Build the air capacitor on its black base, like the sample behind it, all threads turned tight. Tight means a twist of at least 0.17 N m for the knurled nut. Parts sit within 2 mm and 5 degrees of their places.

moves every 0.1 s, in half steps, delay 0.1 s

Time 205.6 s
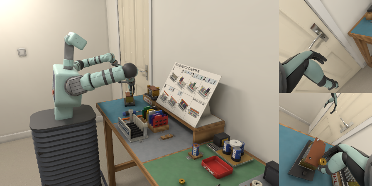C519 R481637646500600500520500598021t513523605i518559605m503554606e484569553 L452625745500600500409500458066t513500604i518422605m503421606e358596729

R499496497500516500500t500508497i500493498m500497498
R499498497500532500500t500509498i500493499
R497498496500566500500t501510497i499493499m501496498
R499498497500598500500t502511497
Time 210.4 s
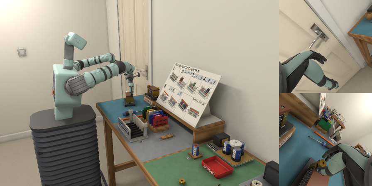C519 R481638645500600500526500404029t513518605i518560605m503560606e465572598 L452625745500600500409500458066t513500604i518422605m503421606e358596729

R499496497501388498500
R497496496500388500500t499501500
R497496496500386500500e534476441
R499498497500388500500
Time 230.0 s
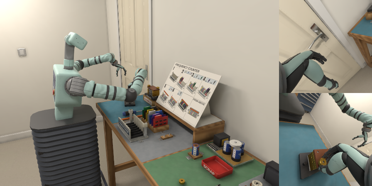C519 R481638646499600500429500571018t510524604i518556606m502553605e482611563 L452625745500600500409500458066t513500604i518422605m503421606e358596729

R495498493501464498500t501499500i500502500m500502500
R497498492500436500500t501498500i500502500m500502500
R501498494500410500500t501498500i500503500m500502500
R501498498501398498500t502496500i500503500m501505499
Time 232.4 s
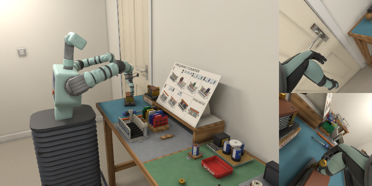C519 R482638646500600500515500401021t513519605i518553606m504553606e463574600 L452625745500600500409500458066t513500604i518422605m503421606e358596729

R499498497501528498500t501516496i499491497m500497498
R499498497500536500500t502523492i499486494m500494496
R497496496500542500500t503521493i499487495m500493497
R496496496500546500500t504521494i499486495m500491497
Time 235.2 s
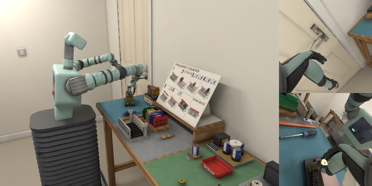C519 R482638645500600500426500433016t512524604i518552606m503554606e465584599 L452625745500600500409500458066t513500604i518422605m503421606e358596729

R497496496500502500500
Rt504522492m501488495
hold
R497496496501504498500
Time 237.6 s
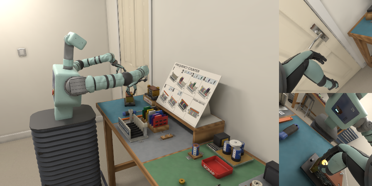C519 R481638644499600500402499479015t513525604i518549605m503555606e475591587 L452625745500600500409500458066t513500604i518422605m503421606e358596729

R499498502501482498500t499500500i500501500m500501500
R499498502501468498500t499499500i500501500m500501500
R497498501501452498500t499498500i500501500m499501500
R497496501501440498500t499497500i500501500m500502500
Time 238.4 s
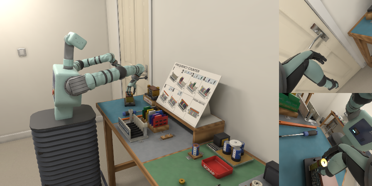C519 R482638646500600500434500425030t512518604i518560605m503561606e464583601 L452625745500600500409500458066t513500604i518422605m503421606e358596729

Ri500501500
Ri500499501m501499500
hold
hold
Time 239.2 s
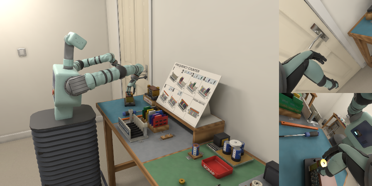C519 R481638645500600500435500424029t513518604i518560606m504560605e465583600 L452625745500600500409500458066t513500604i518422605m503421606e358596729

hold
hold
Rt500505500i500494500m500495500
hold
Ri500494500m500495500
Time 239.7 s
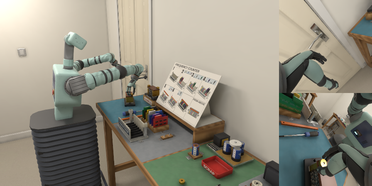C519 R481638645500600500435500424023t513521605i518556606m504556605e465583600 L452625745500600500409500458066t513500604i518422605m503421606e358596729

Rt500499500i500494500m500495500
Rm500495500
R496498496500502500500t501505499i500496499m500499500
R497498496t501516496i499491496m500497498
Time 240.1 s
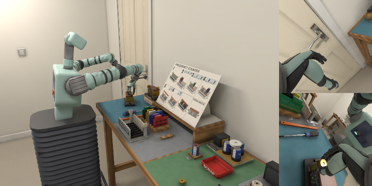C519 R481638645500600500434500425021t513520605i518553606m504553606e465583600 L452625745500600500409500458066t513500604i518422605m503421606e358596729

R497498496500504500500t502524492i499486494m500495497
R497498496500514500500t502525491i499484494m500493497
R496496494500528500500m500492497
R496496494500548500500i499483494
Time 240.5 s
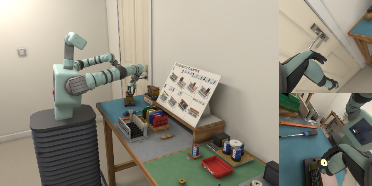C519 R481638645500600500426500433017t511523604i518552605m503554605e466584599 L452625745500600500409500458066t513500604i518422605m503421606e358596729

R496496496502560501500t504523492
R496496496502540501500t506523492i498484494
R496496496500514500500
Rt510524492i498486494m501491496
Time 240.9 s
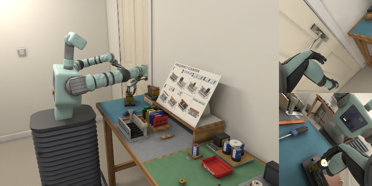C519 R481638645500600500410500456017t507523604i518551605m503554605e471586593 L452625745500600500409500458066t513500604i518422605m503421606e358596729

hold
R495496497502504501500
R496496496502520501500
R496496496500534500500t511524491
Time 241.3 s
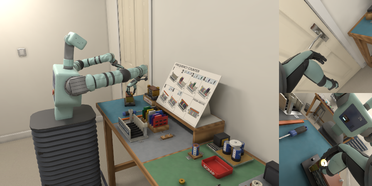C519 R481638645500600500408500462017t509523604i519551605m504554605e472587591 L452625745500600500409500458066t513500604i518422605m503421606e358596729

R496496496500526500500
hold
R497496496
hold
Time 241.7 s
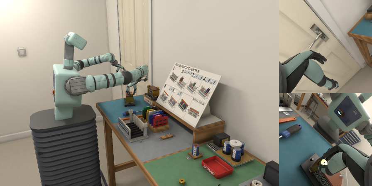C519 R481638645500600500404500472016t514524604i519551605m504554605e474589588 L452625745500600500409500458066t513500604i518422605m503421606e358596729

R497496496500504500500
R497496496500520500500
R497496496501534498500
R497496496500526500500
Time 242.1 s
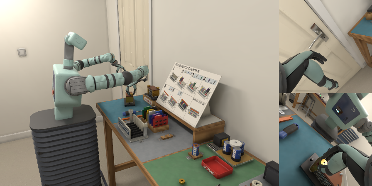C519 R481638645500600500401500486016t514524604i519551605m504554605e477591584 L452625745500600500409500458066t513500604i518422605m503421606e358596729

R497496496502510501500
Rt499519493m500489495
Rt495514495i498487495m500489495
R500496500500500500500i499489496m500492498
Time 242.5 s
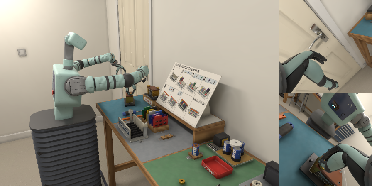C519 R480638645500600500400500490000t522538600i518546604m503552604e477592583 L452625745500600500409500458066t513500604i518422605m503421606e358596729

R497494496t492502500i499493498m500495499
R496494494t492499501i500496499m500496500
R496492491t493499501
R496486491t493499501e502504496
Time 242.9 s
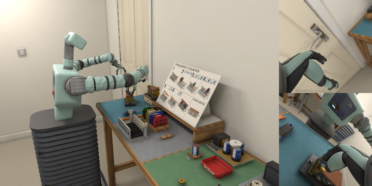C519 R480638644500600500400500490000t519535601i518544604m503550605e478592581 L452625745500600500409500458066t513500604i518422605m503421606e358596729

R496480494t494499501i500498500
R497478496t495498501i500499500
R497484496
hold
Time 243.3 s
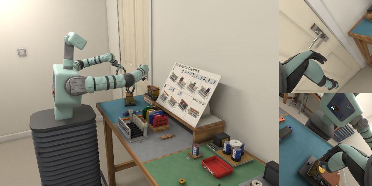C519 R480634643500600500400500490000t514533603i518544604m503548604e479591581 L452625745500600500409500458066t513500604i518422605m503421606e358596729

hold
Rt499500502i500499501m500497501
hold
R499496497t499501501i500498501m500496501
Rt499504500m500496500
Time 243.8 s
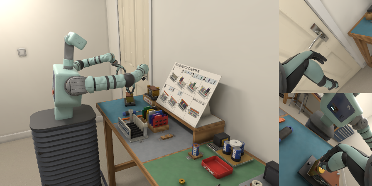C519 R480634643500600500400500490000t513532605i518544605m503545605e479591581 L452625745500600500409500458066t513500604i518422605m503421606e358596729

R499498497t500504499i500498499m500499499
Rt500505499i500496499m500498499
Rt501505498
hold
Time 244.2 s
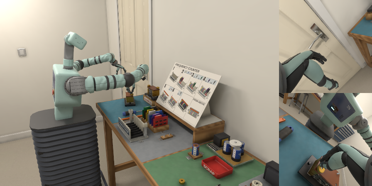C519 R480634644500600500400500490000t513535604i518543606m503543605e478591581 L452625745500600500409500458066t513500604i518422605m503421606e358596729

Rt500499500i499501500m500503501
Rt500490501i500511501m500512501
Rt500482500i500518500m500516500
Rt500482500i500519500m500518500
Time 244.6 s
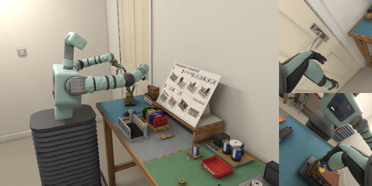C519 R480634643500600500400500490004t512530605i518546606m503549606e478591581 L452625745500600500409500458066t513500604i518422605m503421606e358596729

Ri500512498
Rt500494500i500508499
hold
hold
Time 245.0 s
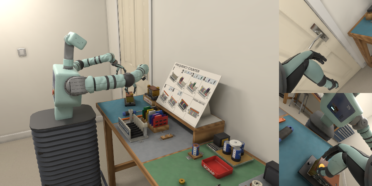C519 R480634643500600500400500490035t512515605i518562606m503563605e478591581 L452625745500600500409500458066t513500604i518422605m503421606e358596729

hold
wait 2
R504500506
R506506514
R504514511
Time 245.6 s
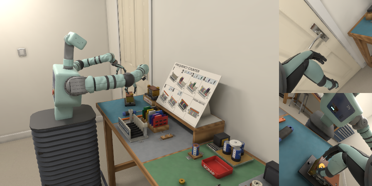C519 R481635645500600500400500490036t512515605i518563606m503564605e477591584 L452625745500600500409500458066t513500604i518422605m503421606e358596729

R499518502
R497512496
R498502495
hold
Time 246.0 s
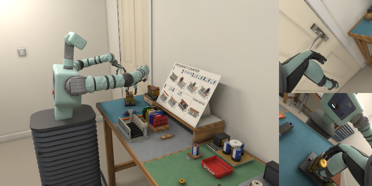C519 R481638646500600500400500490036t512515605i518563606m503564605e476592585 L452625745500600500409500458066t513500604i518422605m503421606e358596729

hold
R497496496500498500500t500504500i500497500m500497500
R499496497500494500500t501505499i500497499m500498499
R499498497500482500500t501506499i500496499
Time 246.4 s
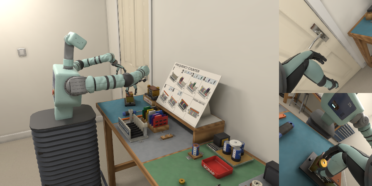C519 R481638646500600500401500489033t512517605i518562606m503562605e476592585 L452625745500600500409500458066t513500604i518422605m503421606e358596729

R497498496501468498500t500501500i500498500m500499500
R497496496501448498500t500503500i500498500
R497496496500432500500t500502500
R496496498500426500500t500499500i500501500m500499500
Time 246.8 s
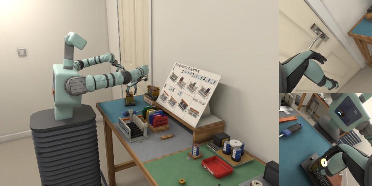C519 R482638646500600500409500459027t513520604i518559605m503561605e469586596 L452625745500600500409500458066t513500604i518422605m503421606e358595729

R497496496501430498500i500501500
R496496494501456498500
R497496492498484499500
R497498492
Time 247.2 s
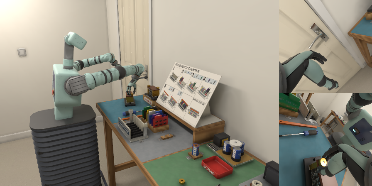C519 R482638647500600500432500426028t513519604i518560605m503560605e463584602 L452625745500600500409500458066t513500604i518422605m503421606e358596729

hold
hold
hold
hold
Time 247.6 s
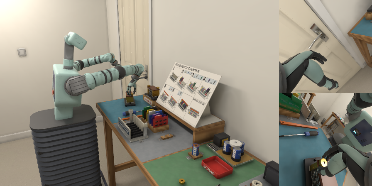C519 R482638646500600500433500426029t513519604i518560605m503560605e462584602 L452625745500600500409500458066t513500604i518422605m503421606e358596729

hold
R495496493
hold
hold
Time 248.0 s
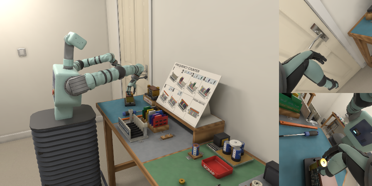C519 R481638646500600500433500426029t513519604i518560605m503560605e463584602 L452625745500600500409500458066t513500604i518422605m503421606e358596729

hold
R496498494t500504500i500496500m500495500
hold
Rt500504500i500496500m500495500
Rt500504500i500496500m500495500
R495498493t500499500i500499500m500495500
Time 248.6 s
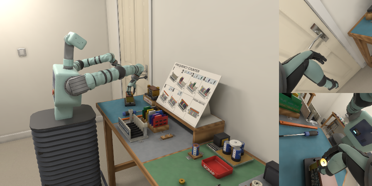C519 R482638646500600500433500426022t513522604i518556605m503555605e463584602 L452625745500600500409500458066t513500604i518422605m503421606e358596729

R495498493502502501500t499500500m501500500
Rt501510498i500495499m500498499
R496498494500504500500t502520494i499489497m500496498
R496498494500514500500t503525491i499485495m500493497
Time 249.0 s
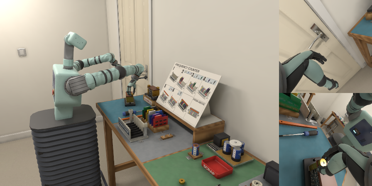C519 R481638646500600500432500427020t513522604i518554605m503554605e464584601 L452625745500600500409500458066t513500604i518422605m503421606e358596729

R496498494500530500500
R496498494500554500500t503524491i499485495m501492497
R494498495501568498500
R494496495500546500500
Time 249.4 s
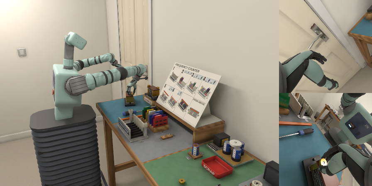C519 R482638646500600500413500451017t509524604i518553605m503554605e470586594 L452625745500600500409500458066t513500604i518422605m503421606e358595729

R496496496502518501500t508524491
hold
R495496497500500500500t511524491
hold
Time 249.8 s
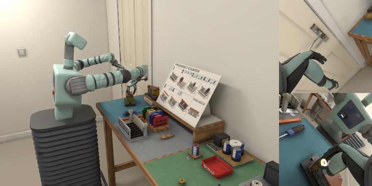C519 R481638646500600500407500463017t508523604i518553605m504553605e472587592 L452625745500600500409500458066t513500604i518422605m503421606e358595729

hold
R497496496500520500500
R497496496500536500500
R497496496502528501500
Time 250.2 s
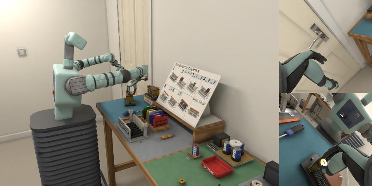C519 R481638646500600500404500472017t511524604i518553605m504554605e474589589 L452625745500600500409500458066t513500604i518422605m503421606e358595729

hold
hold
Rt509524491m500491496
R496498498500504500500
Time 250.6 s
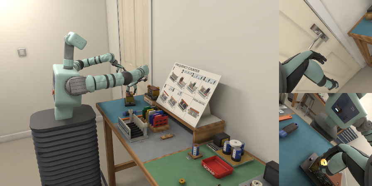C519 R481638646500600500402500480017t511524604i518553605m504554605e475590588 L452625745500600500409500458066t513500604i518422605m503421606e358596729

R497498496500520500500e507520486
R497496496500534500500
R497496496500526500500
hold
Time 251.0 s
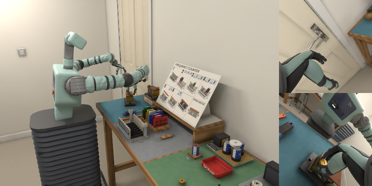C519 R481638646500600500400500496017t512524604i518553605m504554605e477593583 L452625745500600500409500458066t513500604i518422605m503421606e358595729

hold
hold
R498498499501498498500t501517494i499490496m500493497
R498498499501494498500t500506498i500497499m500498499
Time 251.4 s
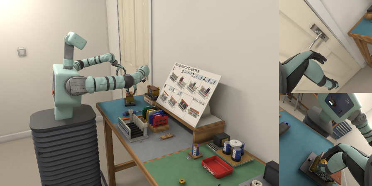C519 R481638646500600500400500497016t517525604i518552605m504554605e477594583 L452625745500600500409500458066t513500604i518422605m503421606e358595729

R498498499500482500500t500499500i500501500m500501500
R496498498500468500500t500499500i500501500m500501500
R496498498500448500500t500498500i500502500m500502500
R496496498500438500500t499498500i500502500m500503500
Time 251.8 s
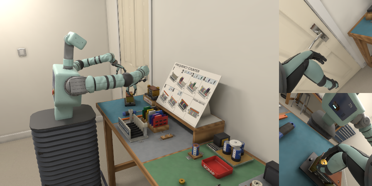C519 R481638646500600500402500479019t518523604i518554605m503555605e473589590 L452625745500600500409500458066t513500604i518422605m503421606e358595729

R496494498500458500500t498496500i500505500m500505500
R497494496501484498500t496496500
Rt495497500m500502500
Rt497499500
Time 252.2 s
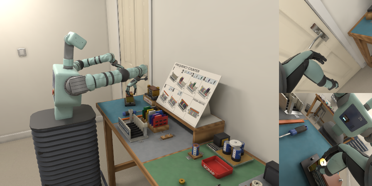C519 R481638647500600500410500455028t516519604i518559605m503560605e470587595 L452625745500600500409500458066t513500604i518422605m503421606e358595729

hold
Rt499501500i499501500
hold
R497498496
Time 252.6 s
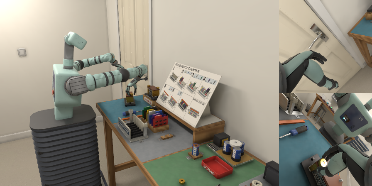C519 R481638646500600500410500455029t513518604i518560605m503560605e470587595 L452625745500600500409500458066t513500604i518422605m503421606e358595729

hold
hold
hold
Rt500505500i500495500m500495500
hold
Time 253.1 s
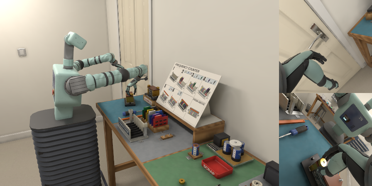C519 R481638646500600500411500455028t513519604i517560605m503560605e469587595 L452625745500600500409500458066t513500604i518422605m503421606e358595729

Rm500495500
Rt500499500i500497500m500495500
R496498494500502500500i501500500m500495500
Rt500504499i500497499m500499499
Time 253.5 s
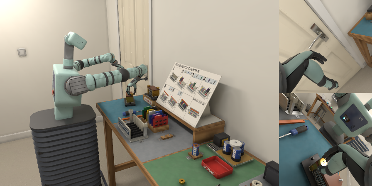C519 R481638646500600500410500456021t513521605i517556606m503554606e470587595 L452625745500600500409500458066t513500604i518422605m503421606e358595729

Rt501515496i500492497m500497498
R497498496500502500500t502519495i499489497m500496498
R497496496500514500500
R496496496502528501500m501495498
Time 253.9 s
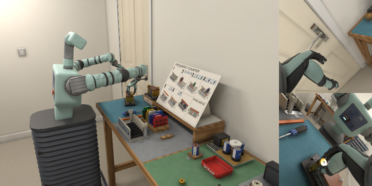C519 R481638647500600500409500458018t513524604i518555605m503554605e470587594 L452625745500600500409500458066t513500604i518422605m503421606e358595729

R496496496502538501500t502517494i499488496m501494497
R497496496500546500500t503520493i499487495m501493497
R497496496500548500500t505522492i499485495
R497496496502544501500t507522492m500492497
